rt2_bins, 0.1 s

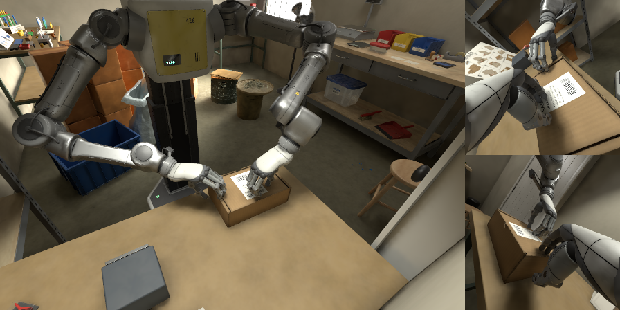R 573 -112 68, 40 37 -84, 60 58 54, 54, tips 13 16 134, 25 86 135, 6 86 135, -11 86 131. L 641 27 91, 0 -1 -100, 1 100 -1, 34, tips 14 -25 134, 25 -76 135, 6 -74 135, -11 -77 131. Base. Camera 1011 -331 618, -65 43 -63, 53 85 3

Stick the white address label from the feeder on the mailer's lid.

0 128 128 128 128 128 128 130 128 128 128 128 128 128 128 128 128 128 128 128 128 128 128 128 128 128 164 128 128 128 127 127 128 128 127 128 128 128 128 128 128 128
